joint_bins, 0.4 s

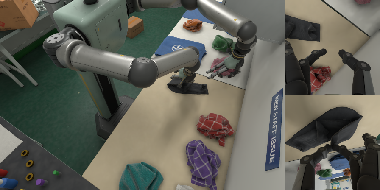R joints 94 1 -109 79 -50 17 -3, 501 161 865, -12 39 -91, -99 2 14, 0, tips 0 -11 144, 23 78 145, 0 6 144, -23 77 145. L joints 103 10 -133 42 -71 38 -29, 708 241 924, -1 0 -100, 89 46 0, 29, tips 0 24 145, 23 -100 132, 0 -23 147, -23 -102 129. Torso joints 705. Base. Camera 608 -506 1592, -32 49 -81, 87 49 -4

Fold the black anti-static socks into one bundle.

121 116 117 93 130 149 106 0 128 128 128 128 128 128 128 128 128 128 128 128 128 128 128 128 128 128 128 60 128 128 128 128 128 128 128 128 128 128 128 128 128 128 128 128
